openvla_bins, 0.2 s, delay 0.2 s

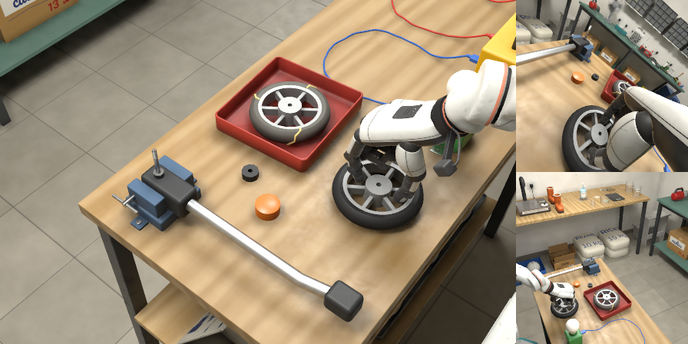R 211 20 1082, 2 65 76, -81 -43 40, 35, tips 22 27 177, 22 106 178, 9 62 105, -14 57 94, -30 55 85. Camera 878, -1 -65 -76

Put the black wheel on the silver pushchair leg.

128 128 128 128 128 128 32 128 131 128 128 125 128 128 128 128 128 128 128 128 128 128
